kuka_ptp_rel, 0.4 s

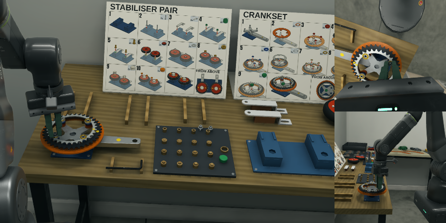R joints -1 27 112 0 41 164, 411 -58 78, 0 0 -100, -29 96 0, 10. Torso joints 478. Base. Camera -441 -231 737, 81 -11 -57, -10 -99 5

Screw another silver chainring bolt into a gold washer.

PTP_REL {A1 0.10, A2 -0.34, A3 -0.18, A4 0.00, A5 0.54, A6 0.41}
GRIP(24.6)
